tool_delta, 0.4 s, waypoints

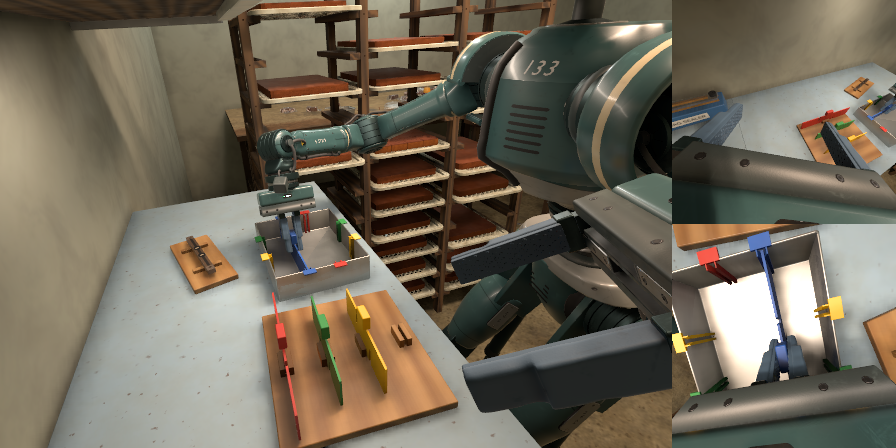R -111 395 690, 10 95 -30, -94 -1 -34, 12. L 77 149 174, -89 44 15, 23 14 96, 110. Base. Camera 1261, -3 45 89, 100 6 0

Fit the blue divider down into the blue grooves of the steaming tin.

R500500500500500500514 L500500500 B500500500
